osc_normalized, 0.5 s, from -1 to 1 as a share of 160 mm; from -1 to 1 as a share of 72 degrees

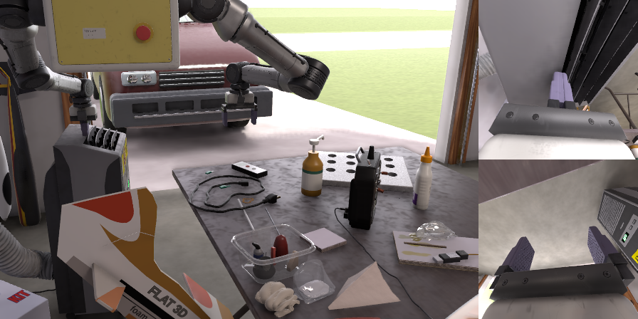R 353 -406 131, 0 0 -100, 0 100 0, 94. L 633 146 49, 0 0 -100, -8 -100 0, 0. Base. Camera -1273 -11 553, 92 -22 -32, -23 -97 1

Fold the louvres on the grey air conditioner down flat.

[0.000, 0.000, 0.000, 0.000, 0.000, 0.000, -1.00, -0.007, -0.118, -0.025, 0.001, 0.001, -0.006, 1.00, 0.000, 0.000, 0.000]
